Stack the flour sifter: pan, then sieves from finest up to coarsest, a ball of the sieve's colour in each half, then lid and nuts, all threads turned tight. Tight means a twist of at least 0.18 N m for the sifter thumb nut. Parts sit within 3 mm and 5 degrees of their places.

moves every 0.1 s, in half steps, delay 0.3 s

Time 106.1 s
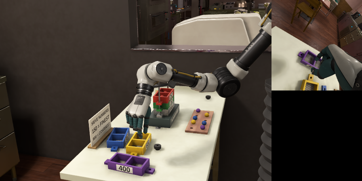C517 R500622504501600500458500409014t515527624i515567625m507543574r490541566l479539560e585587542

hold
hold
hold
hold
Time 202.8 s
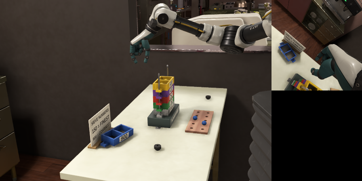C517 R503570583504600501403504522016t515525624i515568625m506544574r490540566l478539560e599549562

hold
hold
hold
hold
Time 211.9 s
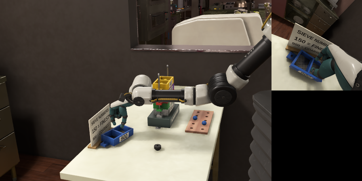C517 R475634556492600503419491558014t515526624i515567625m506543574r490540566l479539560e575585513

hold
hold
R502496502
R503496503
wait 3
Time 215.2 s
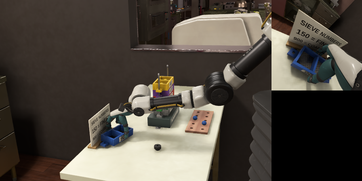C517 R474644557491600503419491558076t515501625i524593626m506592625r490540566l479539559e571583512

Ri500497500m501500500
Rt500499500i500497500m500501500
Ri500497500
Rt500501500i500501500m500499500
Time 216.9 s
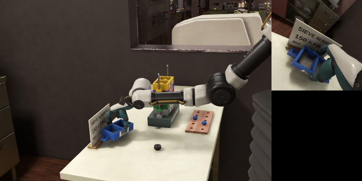C517 R475633557492600503417492555066t515507625i524588626m506588625r491540559l479540553e577585516

R493372497498468492500
R492372500498468492500
R490374500499474494500r500501499l500500499
R492374502499480496500
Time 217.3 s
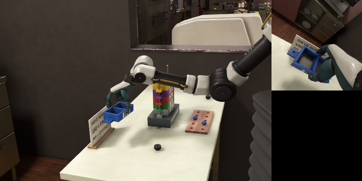C517 R477610556496600501407496538066t515507625i524588626m506588625r490541557l479541552e575580524

R496392499500488498500
R500414498
R501450496
R502474498
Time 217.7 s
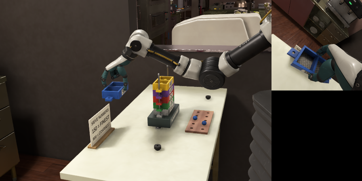C517 R475586556500600500402500522066t515507625i524588626m506588625r490542556l478542551e567569528

hold
hold
hold
B497497498
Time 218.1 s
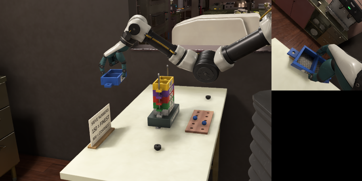C517 R474577556500600500402500521066t515507625i524588626m506588625r490542556l478542551e565567528

B492492496
B486486493
B481481491
B476477488
B473474487
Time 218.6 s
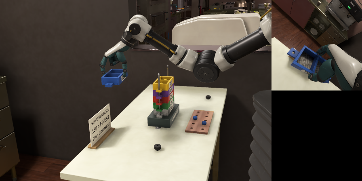C517 R477577559500600500402500521066t515507625i524588626m506588625r490542556l478542551e569567533

Rt500535494r500501499 B471472486
B470470485
B469470484
B469470484
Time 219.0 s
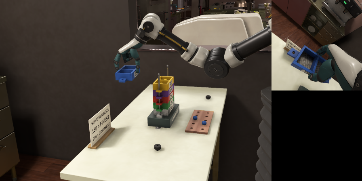C517 R493577576500600500403500525066t515507625i524588626m506588625r490542556l478542551e584567546

B471472485
B473474487
B476477488
Rt503534494 B481481490
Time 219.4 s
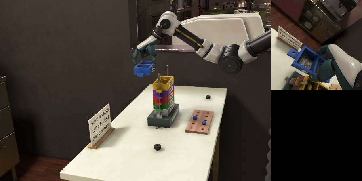C517 R513577595500600500404500530066t514507625i524588626m506588625r490543556l478542551e602567560

B486486493
B491491496
hold
hold
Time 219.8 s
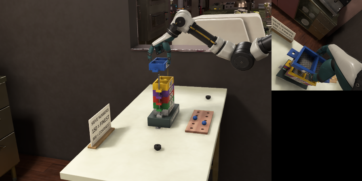C517 R528577608500600500406500533066t514507625i524588626m506588625r490543556l478542551e614567569

hold
R500498498 B500500500
R502500498
R503502497
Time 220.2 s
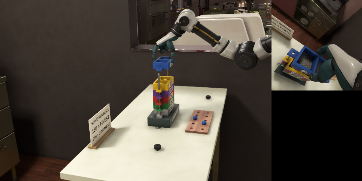C517 R530577609500600500406500533066t514507624i524588626m506588625r490543556l478542551e615567570

R501504494
R498506490500502500500
R496506491
R496506493
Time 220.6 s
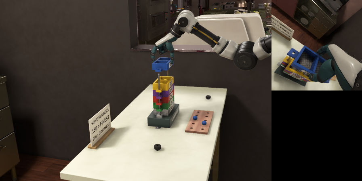C517 R530578609500600500406500533066t514507624i524588626m506588625r490543556l478542551e616567570

R501506496
R503508497
R504494499
hold
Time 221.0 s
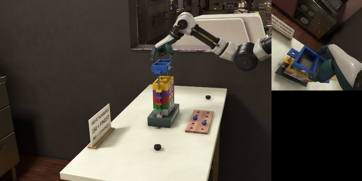C517 R528581608500600500406500534066t514507624i524588626m506588625r490543556l478542551e615568569

hold
Rt504535495
hold
hold
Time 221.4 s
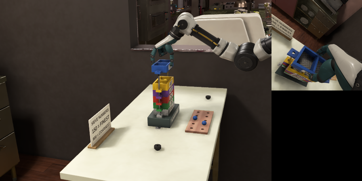C517 R529581608500600500406500534066t515507624i524588626m506588625r490543556l478542551e615568569

hold
R505498497500498500500
R506500499500496500500
R506506499t501535494
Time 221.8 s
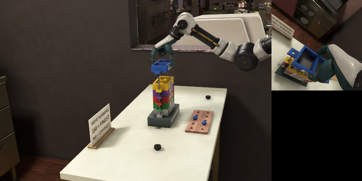C517 R529580608500600500406500534066t516506625i524588626m506588625r490543556l478542551e615568569

R503508497
R502506498
R502504498
R502506498
